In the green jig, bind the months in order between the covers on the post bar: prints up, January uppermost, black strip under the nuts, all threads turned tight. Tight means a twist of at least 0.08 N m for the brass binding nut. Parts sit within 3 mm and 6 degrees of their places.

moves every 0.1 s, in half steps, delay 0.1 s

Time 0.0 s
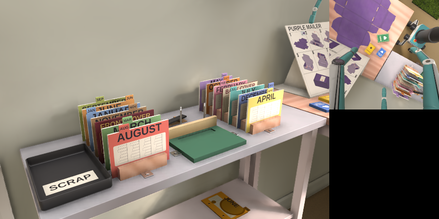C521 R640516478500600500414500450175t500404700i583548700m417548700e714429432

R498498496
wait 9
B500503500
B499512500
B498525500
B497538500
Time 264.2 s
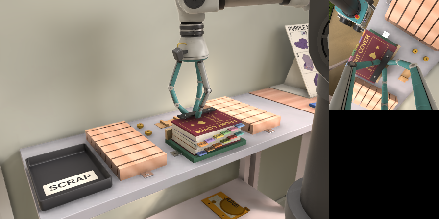C521 R519571432502600498448503586022t500481699i513510699m486510699e604488407

hold
Rt500503499i499498499m502498499
Rt500501500i500501500m500501500
Rt500499500i501501500m499501500
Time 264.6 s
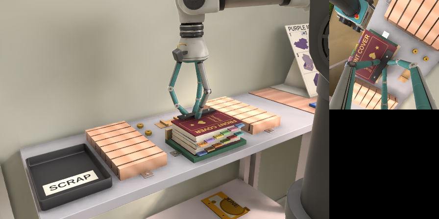C521 R518571432502600498448503586022t500480699i513509698m486510699e604488407

Rt500498500i502501500m498501500
Rt500498500i503501500m497501500
Rt500497500i503501500m497501500
Rt500493500i509504501m491504501
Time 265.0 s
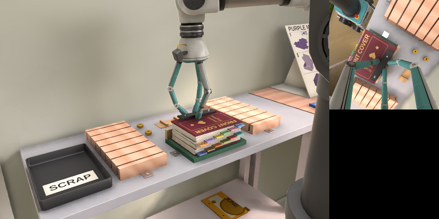C521 R519571432502600498448503586026t500478699i515511698m485511698e604488407

Rt500492500i511504501m490504501
Rt500494500i511504502m491503501
Rt500499500i504501501m498500500
Ri499499500
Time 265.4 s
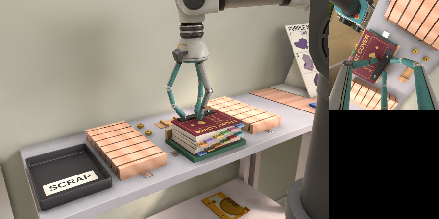C521 R519571432502600498448503586045t500471699i525514699m475515699e604488407

Rm502499500
Rt500501501
hold
R499492498
R499486498t500501500
R496476500502496499500t500501499
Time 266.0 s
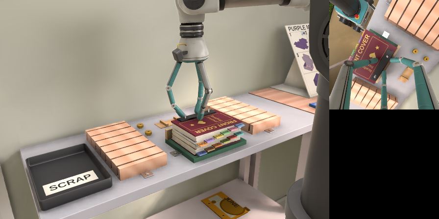C521 R519571432502600498448503586043t500472700i524514699m476513699e604488407

R491470500500490500500
R484472498500480500500t500506500i496498500m504498500
R474478501500468500500t500504500
R468484501501460502500t500505500i496498500m504498500
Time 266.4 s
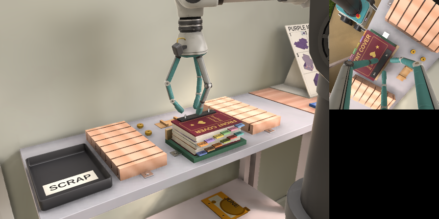C521 R518567432502600498444503583040t500474699i523513699m477513699e603487408

R464488503501454502500t500503499i497499499m503498499
R462492504501454502500t500507498i492495498m508495498
R462492504500452500500t500501500i499499500m501499500
R462494504498452501500t500504499i494497499m506497499
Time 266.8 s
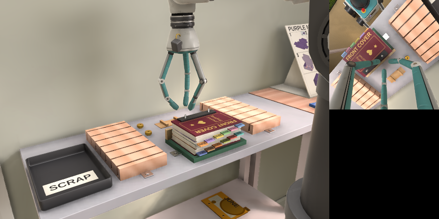C521 R512565433502600499426502567027t500481698i518510698m483510698e599485410

R462496504498452501500t500496501i503502501m496502501e467482515
R461502502499452503500t500497501m497502501
R462506504501452502500
R464510503501452502500m498501501
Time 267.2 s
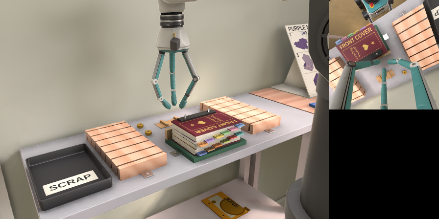C521 R506565434502600499410502544027t500479699i517510699m483510699e593483413

R464512503501452502500
R466512502501452502500
R464514503501452502500
R467514504500452500500
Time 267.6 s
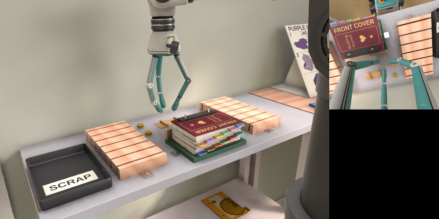C521 R499567435501600499401501517030t500479699i518511699m481511700e587482413

R467516504500452500500
R469518505501452502500
R473520508501454502500
R476524506501454502500
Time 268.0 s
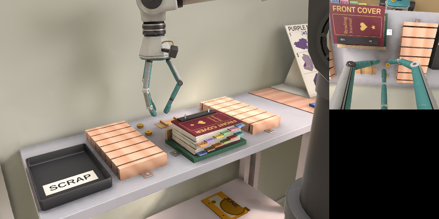C521 R494570437501600499401501489030t500479699i518511699m481511700e581481414

R479526507503452501500
R479526507503452501500
R480526509501452502500
R482524508501458502500
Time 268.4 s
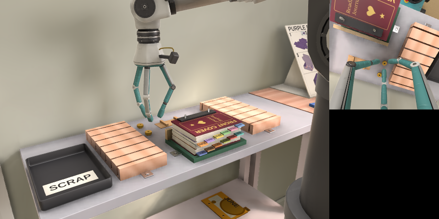C521 R490575438501600500408501462030t500479699i518511699m481511700e576481414

R485520507500464500500
R490514502502476499500
R494504501
hold
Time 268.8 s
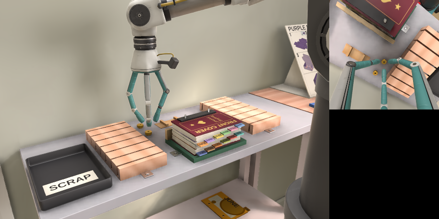C521 R488579440500600500418500443030t500479699i518511699m481511700e572481413

R499498498500498500500
hold
hold
hold
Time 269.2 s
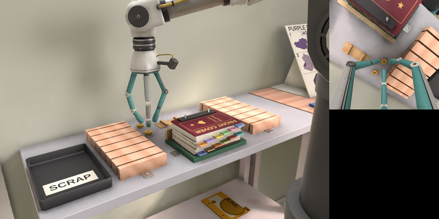C521 R487579440500600500420500441030t500479699i518511699m481511700e571481413

R499510498
R499524498
R499536498e488508492
R499536498t500503500i499499501m503499500
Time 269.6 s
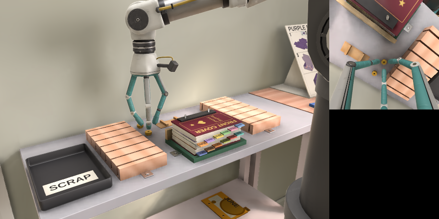C521 R487582440501600500420500441030t500479699i518511699m481511700e571482413

R499532498t500505500i497498501m505497500
R498526496t500505500i496498500
Rt500505500i495497500m505497500
R499506498t500505500i495497500m505497500
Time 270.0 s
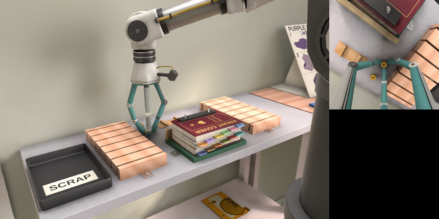C521 R487587440500600500420500441020t500484699i515509700m486508700e569483411

Rt500501500i496497500
Rt500502499i497499499m503498499
Rt500506498i492496497m508496497
Rt500510496i489494495m511494495
R503494497t500509497
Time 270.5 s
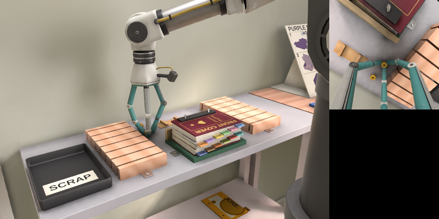C521 R487588440500600500420500441016t500486699i512507700m488507700e568484411

R503482497m510493496
R503468497500496500500t500507498
R501456497501488502500
R504454494500476500500
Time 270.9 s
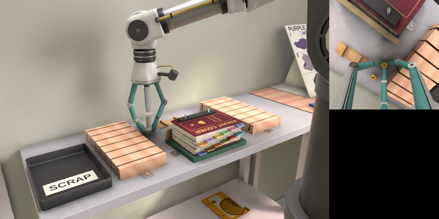C521 R487586440500600500420500440015t500487699i512507699m488507699e569483412

R506458493500466500500
R510464493500458500500
R512468492500452500500
R514470492500450500500
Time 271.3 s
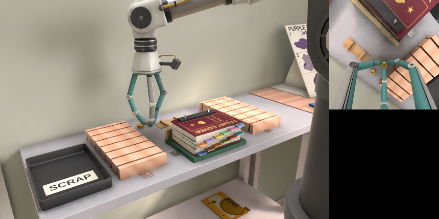C521 R488579440500600500431500428015t500486699i512507699m488507699e573480414

R513470490500450500500
R513470490500450500500
R511470491500450500500
R513470490499450498500
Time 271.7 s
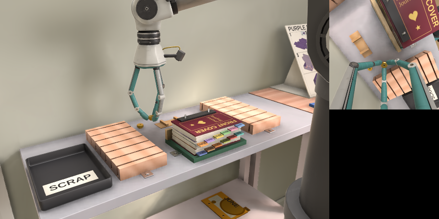C521 R490575439500600500455500411015t500486699i512507699m488507699e577476417

R515474489499450498500e517472514
R517476490500450500500
R519476489500448500500
R522478486500450500500
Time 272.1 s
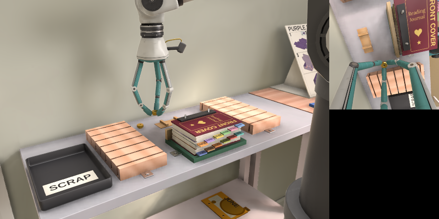C521 R493570437500600500483500402015t500486699i512507699m488507699e580472419

R522478486500450500500
R522480486500450500500
R524482485500450500500
R524482485500450500500
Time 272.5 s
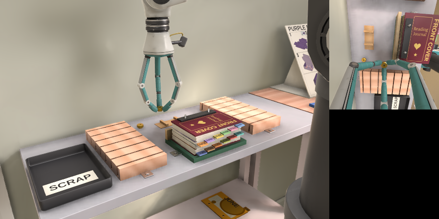C521 R497567435500600500516500401015t500486699i512507699m488507699e585468421

R522480486500450500500
R522480486500450500500
R522482486499450498500
R524488485499450498500
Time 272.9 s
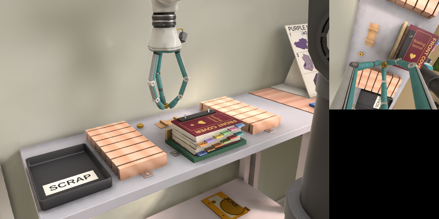C521 R500564433499600500540500408015t500486699i512507699m488507699e588466422

R524492485500448500500
R526498484500450500500
R527500486500450500500
R526502484500450500500
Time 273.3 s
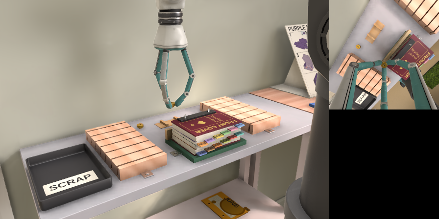C521 R505563431500600500565500424015t500486699i512507699m488507699e592464422

R526502484500450500500e523484503
R528502483500450500500
R526502484500450500500
R525502487500454500500
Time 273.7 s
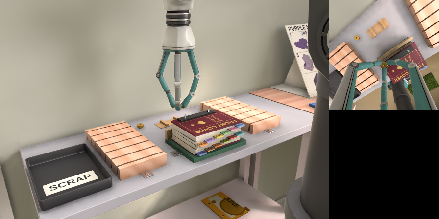C521 R509564429500600500584500446015t500486699i512507699m488507699e596462423

R519502489500462500500
R513500490500474500500
R507498492500486500500
hold
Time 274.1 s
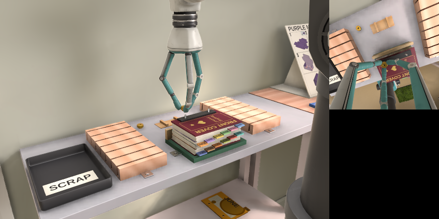C521 R513564427500600500595500468015t500486699i512507699m488507699e599460423

hold
hold
R499502498t500510497i488492495m514492494
R499506498m514491494
R499508498i487492495
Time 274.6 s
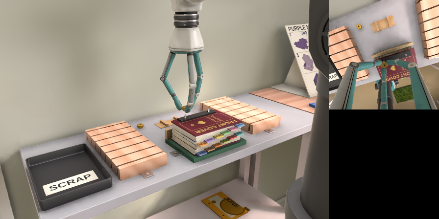C521 R513564427500600500595500470015t500487699i512507699m488507699e599460422

R499510498
R499510498
R498510496
R498510496
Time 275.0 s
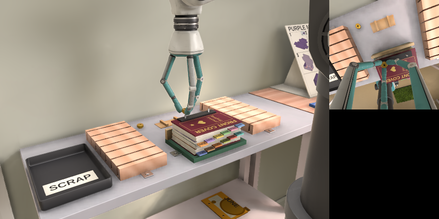C521 R513566427500600500595500470014t500487699i512507699m488507699e599461422

R498510496
R498508496
R499506498
hold
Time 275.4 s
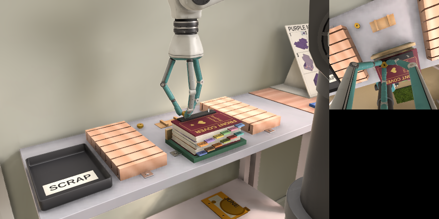C521 R513568427500600500595500470014t500487699i512507699m488507699e599462422

R501500497
hold
hold
R501500497500544500500t500512496i485491494m516490493
R501500497500590500500t500513496i484491494m517489493
